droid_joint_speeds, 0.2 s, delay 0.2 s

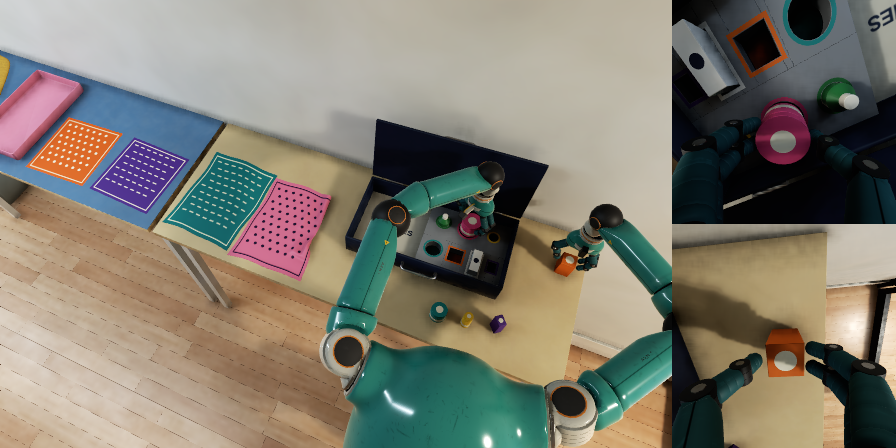R joints 104 74 -72 89 -85 88 -41, 567 -298 66, 1 0 -100, -17 -99 0, 47, tips 0 -33 145, 12 31 146, -12 32 147. L joints 128 28 -96 55 -68 82 105, 610 -11 86, 0 -1 -100, 59 80 -1, 49, tips 0 33 145, 12 -32 147, -12 -32 146. Torso joints 381. Base. Camera -174 132 1329, 47 17 -87, 27 -96 -4

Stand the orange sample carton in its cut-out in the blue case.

[-0.01, 0.00, 0.00, 0.00, 0.00, -0.01, 0.00, 0.83, 0.000, 0.059, -0.014, 0.000, -0.044, -0.009, 0.000, -0.049, -0.009, -0.08, -0.03, -0.03, 0.01, -0.04, -0.09, 0.01, 0.73, 0.000, 0.000, 0.000, 0.000, 0.000, 0.000, 0.000, 0.000, 0.000, 0.000, 0.000, 0.000, 0.00]
